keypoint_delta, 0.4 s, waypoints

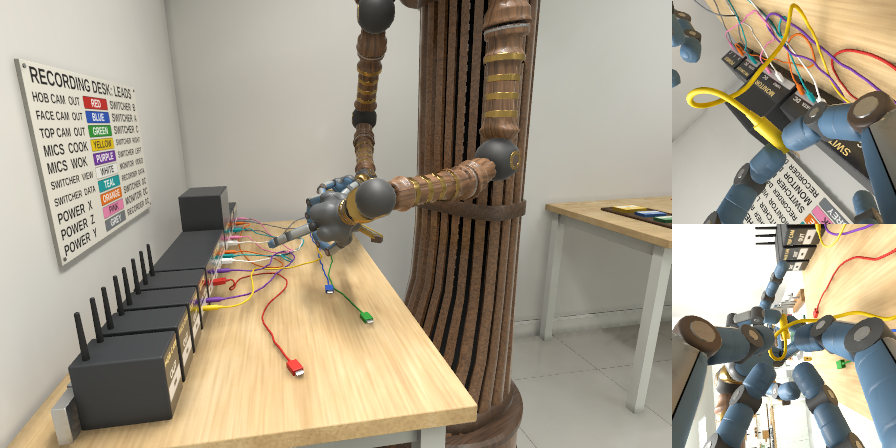R -25 247 1137, -43 16 -89, 69 69 -22, 29, tips 0 -24 179, 25 0 179, 0 25 179, -25 0 179. L -68 272 993, -50 43 75, 32 90 -29, 6, tips 0 12 162, 115 0 177, -1 -13 162, -115 0 177. Base. Camera 436, -1 25 97, 100 3 0

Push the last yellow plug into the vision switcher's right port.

R500500500498497502504503500t500500500i500500500m500501500r500500500 L500475513501545456498560458t500494496i501500500m500508495r500500500 B500500500
